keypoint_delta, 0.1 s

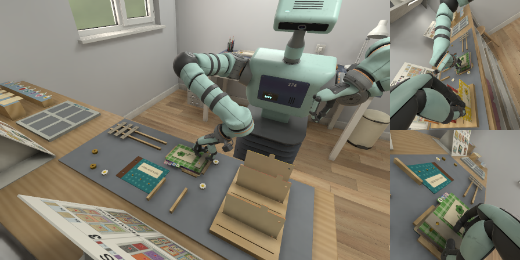R 38 481 493, -5 99 -10, -87 0 49, 7, tips 15 25 91, 15 53 92, 5 37 55. L 367 293 478, 0 100 0, 100 0 6, 0, tips 12 -34 104, 18 -42 105, 4 -41 105. Base. Camera 1345, 1 58 81, 100 -2 0

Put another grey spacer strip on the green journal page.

R501505500493501504506501497t501504499i501496498m500500500 L500500500t501496499i500503499m500501500 B500500500
